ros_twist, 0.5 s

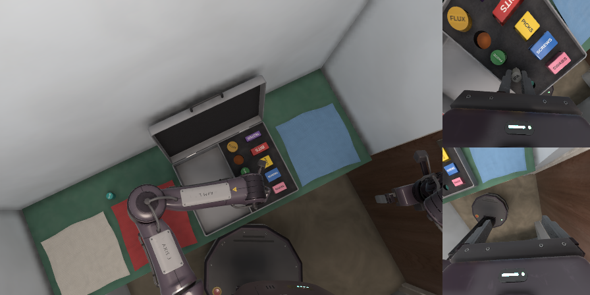R 388 -329 1134, 0 0 -100, 26 -97 0, 110. L 424 64 883, 19 -8 -98, -39 -92 0, 20. Base. Camera 335 175 2110, 18 0 -98, 2 -100 0

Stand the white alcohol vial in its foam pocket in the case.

right_twist: {linear: {x: 0.000, y: 0.000, z: 0.000}, angular: {x: 0.00, y: 0.00, z: 0.00}}
right_gripper: {position: 0.110}
left_twist: {linear: {x: -0.002, y: 0.001, z: -0.008}, angular: {x: 0.00, y: 0.00, z: 0.00}}
left_gripper: {position: 0.016}
cmd_vel: {linear: {x: 0.000, y: 0.000}, angular: {z: 0.000}}
